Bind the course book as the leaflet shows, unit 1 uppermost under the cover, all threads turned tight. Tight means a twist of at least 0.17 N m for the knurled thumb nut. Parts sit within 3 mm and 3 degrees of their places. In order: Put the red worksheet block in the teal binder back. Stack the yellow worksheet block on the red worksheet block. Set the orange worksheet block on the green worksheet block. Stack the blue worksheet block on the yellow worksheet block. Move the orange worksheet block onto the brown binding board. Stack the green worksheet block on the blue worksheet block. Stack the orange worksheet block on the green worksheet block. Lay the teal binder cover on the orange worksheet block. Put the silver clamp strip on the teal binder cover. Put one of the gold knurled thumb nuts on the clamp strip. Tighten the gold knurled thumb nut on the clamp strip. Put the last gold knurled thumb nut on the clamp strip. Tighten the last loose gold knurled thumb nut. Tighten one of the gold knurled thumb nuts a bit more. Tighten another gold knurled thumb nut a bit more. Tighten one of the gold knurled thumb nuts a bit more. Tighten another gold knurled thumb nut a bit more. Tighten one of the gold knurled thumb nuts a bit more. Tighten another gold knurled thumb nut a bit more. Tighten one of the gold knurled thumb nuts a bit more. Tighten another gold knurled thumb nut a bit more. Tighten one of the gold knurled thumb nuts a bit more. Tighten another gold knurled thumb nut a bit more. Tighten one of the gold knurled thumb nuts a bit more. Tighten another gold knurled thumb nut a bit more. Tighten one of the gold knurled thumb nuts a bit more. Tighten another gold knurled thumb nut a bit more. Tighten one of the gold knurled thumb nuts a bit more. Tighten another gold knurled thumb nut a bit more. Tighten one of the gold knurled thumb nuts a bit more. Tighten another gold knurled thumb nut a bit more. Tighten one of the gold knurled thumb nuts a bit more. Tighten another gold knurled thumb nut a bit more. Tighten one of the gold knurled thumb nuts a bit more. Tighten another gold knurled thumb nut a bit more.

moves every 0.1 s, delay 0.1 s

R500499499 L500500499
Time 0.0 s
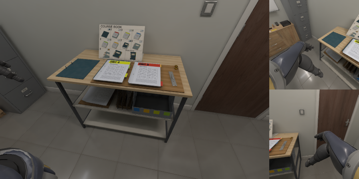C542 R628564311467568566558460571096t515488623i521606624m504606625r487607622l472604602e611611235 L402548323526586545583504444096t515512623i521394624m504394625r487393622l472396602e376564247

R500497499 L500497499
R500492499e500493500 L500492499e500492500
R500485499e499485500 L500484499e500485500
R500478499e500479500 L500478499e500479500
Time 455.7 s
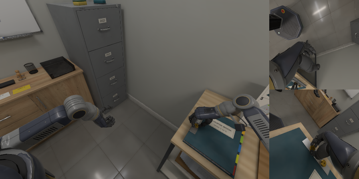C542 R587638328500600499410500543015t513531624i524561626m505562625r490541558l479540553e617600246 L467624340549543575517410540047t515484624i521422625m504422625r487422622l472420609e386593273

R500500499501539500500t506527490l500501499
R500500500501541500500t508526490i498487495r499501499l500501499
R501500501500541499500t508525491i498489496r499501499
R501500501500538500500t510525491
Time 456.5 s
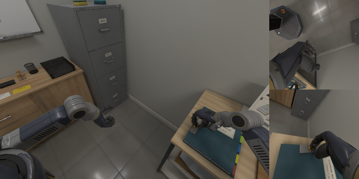C542 R587637329500600501468499595006t511538622i524557624m505561625r490542556l478542551e615608233 L467624340550543575517410540047t515484624i521422625m504422625r487422622l472420609e386593273

Rt506515494
Rt505509497i498497499m501494498r500499502l500499501
Rt504498500i499504500m501501499r500499504l500499503
Rt503490502i500509501m501505500r500498508l501497506
Rt503488502i500510501m500506500l501498507
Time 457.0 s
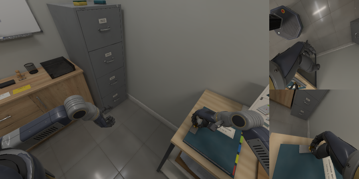C542 R587637329500600501468499595008t512537622i524559624m506561624r490541559l478540553e614608233 L467624340549543575517410540047t515484624i521422625m504422625r487422622l472420609e386593273

Rt504487503i500508501m500505501
Rt504486503i500503500r500500502
Rt505484503i500500501r500500502
Rt505483503i500499500
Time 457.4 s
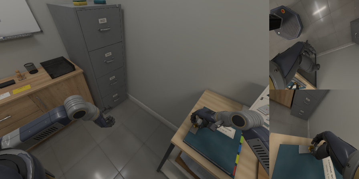C542 R587637329501600501468499595018t513535622i524568625m506567625r490540565l479539559e615608232 L467624340549543575517410540047t515484624i521422625m504422625r487422622l472420609e386593273

R499501497t505483504
R501493500500498500500t500499501e505492504
R507489507500492500500t498506499
R516490515500484500500t497508499
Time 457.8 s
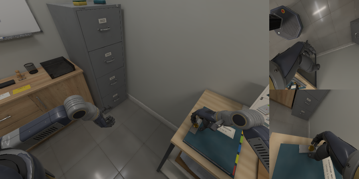C542 R587636329501600500465500594032t517520626i524567625m506567625r490540566l479539559e615607233 L467624340549543575517410540047t515484624i521422625m504422625r487422622l472420609e386593273

R523494523499477500500
R527497527500473500500
R523498524501476501500
R516499517501483500500
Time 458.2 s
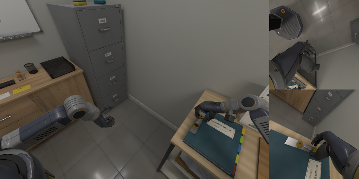C542 R598634341500600500433500574026t515526625i524567625m506567625r490540566l479539559e618597248 L466624340549543575517410540047t515484624i521422625m504422625r487422622l472420609e386593272

R508499508500491499500
R502499501500497500500
hold
R500500499
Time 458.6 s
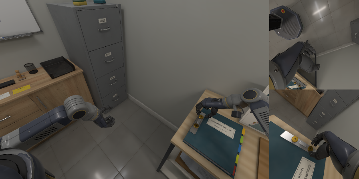C542 R601634343500600500427500568025t515526625i524567625m506567625r490540566l479539559e618595252 L466624340549543575517410540047t515484624i521422625m504422625r487422622l472420609e386593272

R500501500500499500500
R500504499500495500500
R500508499501491499500
R500509499501493500500
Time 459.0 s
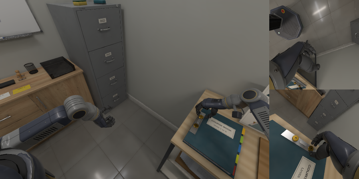C542 R601636343500600500422500563025t515527625i524567625m506567625r490540566l479539559e617595254 L467624340549543575517410540047t515484624i521422625m504422625r487422622l472420609e386593273

R500508499500497500500
R500504499
hold
hold
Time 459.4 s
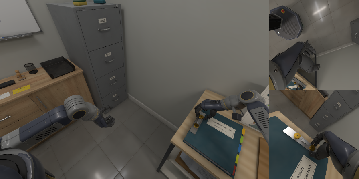C542 R601638343500600500421500561025t515527625i524567625m506567625r490540566l479539559e617596254 L466624340549543575517410540047t515484624i521422625m504422625r487422622l472420609e386593272

Rt500505500i500496500m500495500
hold
Rt500505500i500496500m500495500
Rt500502499i500499500m500499499
Rt501516495i499494498m499493497r500500498l500501499
R500500499t503528489i498488496m499487494r500500497l501500497
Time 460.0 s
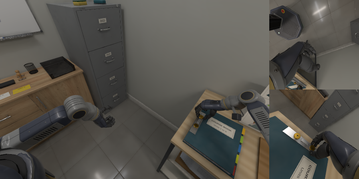C542 R601638343500600500421500561020t515529625i524564626m506564626r490540566l479539559e617596254 L467624340549543575517410540047t515484624i521422625m504422625r487422622l472420609e386593272

Rt504536484i497483494m499482492l501500497
Ri497483494r500500497l501500497
Rr500500497
Rl500500498
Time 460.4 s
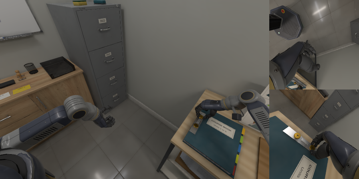C542 R601638343500600500421500561015t514533624i524563625m506563625r490540562l479539556e617596254 L466624340549543575517410540047t515484624i521422625m504422625r487422622l472420609e386593273

Rt506530486r500500497l500500498
hold
Rt505524489i498489496m500486493r500501497l500501498
Rt505522490
R500504498500509500500t505521491i499490497m500488494r500501498l500501498e502502493
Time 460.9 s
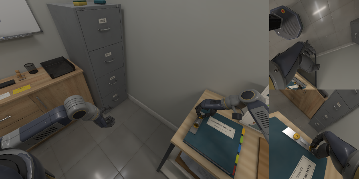C542 R601637343500600501421500561006t513539622i523559624m506561625r490541558l479540553e617596255 L467624340549543575517410540047t515484624i521422625m504422625r487422622l472420609e386593273

R500504498499525500500t504519492i499492497m500489495r500501498l500501499e503507480
R500505498499536500500t505517493l500501499e502512474
R501505498500540500500t506516494i499494498m499490496r500501499l500501499e500513476
R501505499500541500500t508514495i499496499m499490496r499501499e499511481
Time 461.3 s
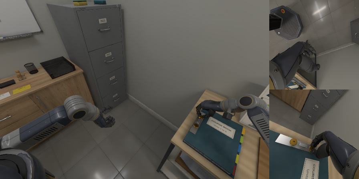C542 R601637343501600500456500590005t507539622i524557623m507562625r490542556l478541551e618599246 L467624340550543575517410540047t515484624i521422625m504422625r487422622l472420609e386593273

R501505499500541500500t509513496e497509488
R501504498500532501500t510512496m499491496e497507494
R501504498500516501500t511511497i499497499m499492497r500501500
R501504497499505500500t512509497
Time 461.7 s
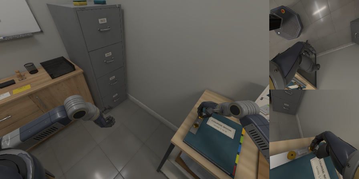C542 R601637344500600501497499600002t505541621i524557624m506560624r490543556l478542551e617602242 L467624340549543575517410540047t515484624i521422625m504422625r487422622l472420609e386593273

R500504497i499498499m500494497
Rt511508498
Rt510506499i499498500m500495498l500500501
Rt509498501i499503501m500500499r500500503l501499503
Rt508489503i500507502m500505501r500498504l501498507
Rt507486504i500509502m500507501r500497508l501498504
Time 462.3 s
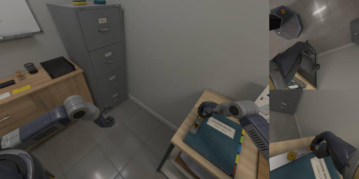C542 R601637344500600501498499600003t506541621i524559624m506560624r490543558l478541553e617602242 L467624340549543575517410540047t515484624i521422625m504422625r487422622l472420609e386593273

Rt508484504i500508501
Rt510483504r500499505l500500502
Rt509489502i500501500l500500503
Rt502499500l500500502
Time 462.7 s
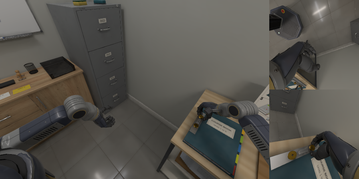C542 R601638343500600500498500600026t514526625i524567625m506567625r490540565l478539556e617602242 L467624340549543575517410540047t515484624i521422625m504422625r487422622l472420609e386593273

R500497499t498503500i500499500l500500502
R499492499t497504499l501500501
R496489496500493500500
R492489491500481500500t499502500
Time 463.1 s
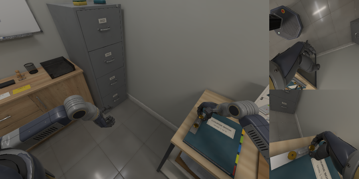C542 R601637343500600500498500600027t516525625i524567625m506567625r490540566l478539559e617601242 L466624340549543575517410540047t515484624i521422625m504422625r487422622l472420609e386593273

R487492485500469500500
R482497481500460500500
R480499479500455500500
R480499479500453500500e502493511
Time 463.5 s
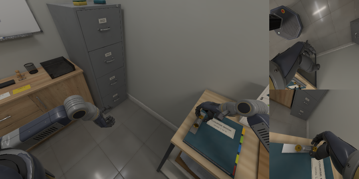C542 R595634337500600500457500590025t515527625i524567625m506567625r490540566l479539559e619600240 L466624340549543575517410540047t515484624i521422625m504422625r487422622l472420609e386593273

R482499481500458500500e501492514
R486500485499468501500e500494514
R491500490499480501500e500496511
R496499495500491500500
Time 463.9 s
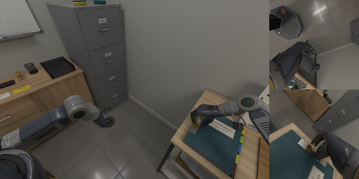C542 R587634329500600500412500547025t515527625i524567625m506567625r490540566l479539559e619597246 L467624340549543575517410540047t515484624i521422625m504422625r487422622l472420609e386593273

hold
hold
hold
R500505499499495500500
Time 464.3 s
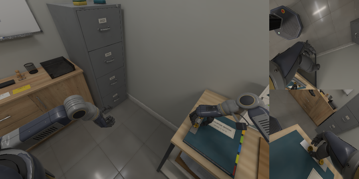C542 R587633329500600500410500543025t515527625i524567625m506567625r490540566l479539559e619597246 L466624340549543575517410540047t515484624i521422625m504422625r487422622l472420609e386593273

R500509499499490500500
R500510499500492500500
R500508499
R500505499
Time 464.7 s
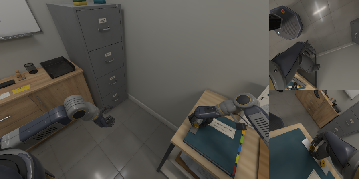C542 R587637328500600500406500533025t515527625i524567625m506567625r490540566l479539559e618597248 L467624340549543575517410540047t515484624i521422625m504422625r487422622l472420609e386593273

hold
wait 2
Rt500506500i500495500m500495500
hold
Rt500503500i500494500m500495500
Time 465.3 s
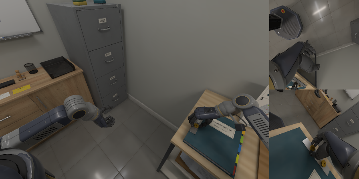C542 R587638329500600500406500533021t515529625i524564626m506565626r490540566l479539559e618598248 L467624340549543575517410540047t515484624i521422625m504422625r487422622l472420609e386593273

Rt500504499i500499500m500499500
Rt501516495i499493498m500493497r500500499l500500499
Rt503528489i498488495m500488494r500500497l500500497
Rt504533486i497485494m499485493
Rt504531487r500500497l501500497
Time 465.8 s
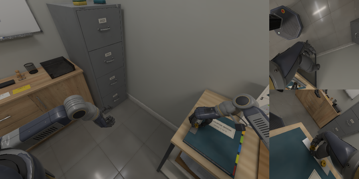C542 R587638329500600500406500533016t514532624i524562625m506563625r490540564l479539557e618598248 L466624340549543575517410540047t515484624i521422625m504422625r487422622l472420609e386593273

Rt504531487m499485493r500500497l501501498
Rl501501498
Rr500500497l500500498
hold
R499499500500509500500t505529488i498486495r500501497l500500498
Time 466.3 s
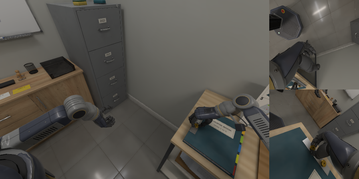C542 R587638329500600500406500533016t514532624i523562625m506563625r490540560l479540554e618598248 L466624340549543575517410540047t515484624i521422625m504422625r487422622l472420609e386593273

R499499500500525500500
R499499499500536500500e499511471
R500499499501540500500i498487496m500486494r500501498l500501499
R500500500501541500500t509528489
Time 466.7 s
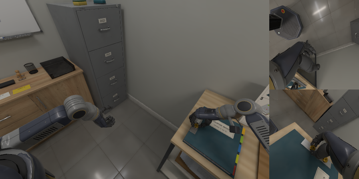C542 R587638328500600499425501566015t511532624i524561625m506563625r490541558l479540552e617603238 L467624340550543575517410540047t515484624i521422625m504422625r487422622l472420609e386593273

R500500500500541500500i497488496r500501499l500501499
R500499500500531500500t512526490r499502499l500501499e497507489
R500499499501515500500t514525491i496490496
R500499499t516524491m499487494
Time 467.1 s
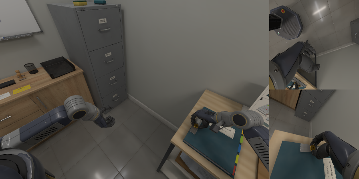C542 R587638329500600500464500593014t507533623i525561625m507563625r490542556l478542551e616606232 L467625340549543575517410540047t515484624i521422625m504422625r487422622l472420609e386593273

Ri497487495m499490495
Rt515523492m499491496
Rt508512497i499493498m500495498
Rt499500500i499500500m501500500
Rt500499500i500502500m500501500
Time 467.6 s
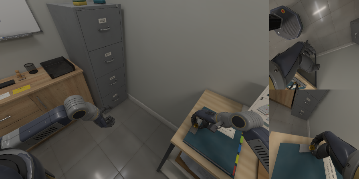C542 R587638329500600501468499595014t509533624i524563625m506561625r490543556l478542551e615606231 L466624340549543575517410540047t515484624i521422625m504422625r487422622l472420609e386593272

R498499498499500500500t500497500i500503500m500502500
Rt501497500i500503500m500503500
Rt501497500i500503500m500503500
Ri500501500
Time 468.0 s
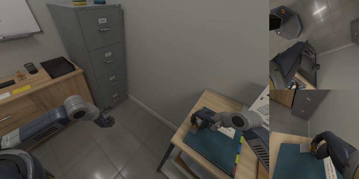C542 R587638329500600500468500595021t508530624i524566626m507565625r490543556l478542551e616606232 L466624340549543575517410540047t515484624i521422625m504422625r487422622l472420609e386593273

R500500499
R500497499t502498500r500498502l500499502
R501493500t504499500r500499504
R505490504500496500500t505499501r501497505l501498506
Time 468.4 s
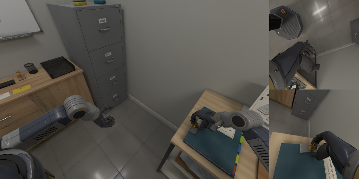C542 R587637329500600500468500595025t510527624i524567626m506567625r490541558l478541552e616605232 L467624340549543575517410540047t515484624i521422625m504422625r487422622l472420609e386593273

R511490511500489500500r500499506l501499503
R519492519500481500500t503500500r500500504l501498504
R526496526500474500500r500501503l501499503
R526498527500474500500r500500502
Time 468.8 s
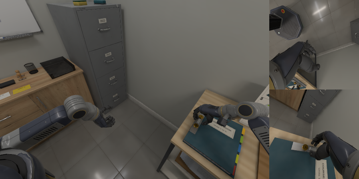C542 R593634335500600499448501586025t514527624i524567626m506567625r490541563l479539557e618601238 L467624340549543575517410540047t515484624i521422625m504422625r487422622l472420609e386593273

R520499521501479500500r500500502l500500502
R512499512501487500500
R505499504501494500500r500500501
hold
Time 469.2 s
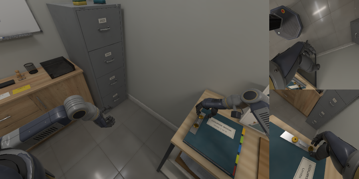C542 R601634343500600500427500568025t515527624i524567626m506567625r490541566l478539559e618595252 L466624340549543575517410540047t515484624i521422625m504422625r487422622l472420609e386593272

hold
hold
R499504499500495500500
R499509499500491500500e498498508
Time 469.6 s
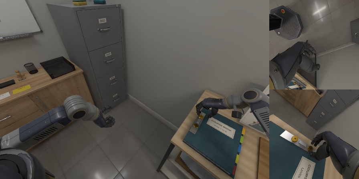C542 R601634343500600500426500568025t515527624i524567626m506567625r490540566l478539559e618595252 L466624340549543575517410540047t515484624i521422625m504422625r487422622l472420609e386593273

R500510499500493500500e499497507
R500507499500497500500e499500504
R500504499
hold
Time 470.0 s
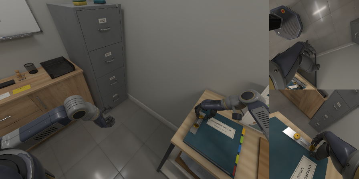C542 R601638343499600500421500561025t515527624i524567626m506567625r490540566l478539559e618595254 L466624340549543575517410540047t515484624i521422625m504422625r487422622l472420609e386593272

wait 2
Rt500504500i500494500m500495500
hold
R499499499t500504500i500494500m500495500
Rt501505499i499496499m500497499
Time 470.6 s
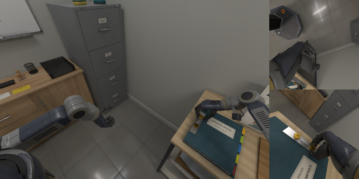C542 R601638343499600500421500561020t515528624i524563626m506564626r490540566l478539559e618595254 L467624340549543575517410540047t515484624i521422625m504422625r487422622l472420609e386593272

Rt502519494i498491497m499491496r500500498l501501498
Rt504532487i497485494m499485493r500500497
Rt504535485i497483493m499484492l501500497
Rt505535485i497482493m499482492r500500497l500500498
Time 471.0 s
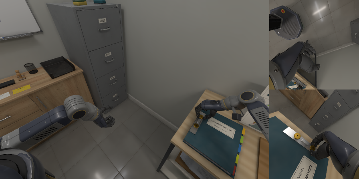C542 R601638343500600500421500561016t514531624i524561625m506563625r490541563l479540557e618595254 L466624340549543575517410540047t515484624i521422625m504422625r487422622l472420609e386593273

Rm499482491r500500497l500500498
Rt506533485r500500497l500500498
Rt506531486i496484494m501484492r500500497l501501498
Rt505530487m501485493l501501498
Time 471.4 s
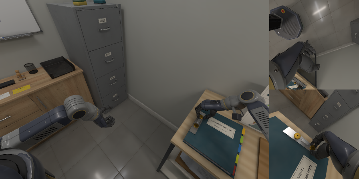C542 R601638343500600500421500561015t514531624i525561625m505562625r490540560l479540554e617595254 L466624340549543575517410540047t515484624i521422625m504422625r487422622l472420609e386593273

R499499499500509500500t505528488i497485494m500485493r500501497l500501498
R500500499500525499500t505528489m499485494l500500498
R500500499500536499500t505527490i497486495m499486494l500501498
R500500499500540500500r499501499e502508477
